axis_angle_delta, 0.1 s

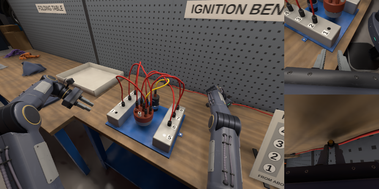R 692 -611 882, 19 -79 -58, 97 23 0, 14. L 536 295 990, -4 -77 -64, -100 5 0, 28. Base. Camera 62 1 1433, 80 1 -60, 1 -100 0

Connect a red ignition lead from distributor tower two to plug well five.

right position: -0.6 1.2 4.6; rotation: 0.11 -0.87 0.48 2.7; gripper: 0.0
left position: -0.7 0.3 0.0
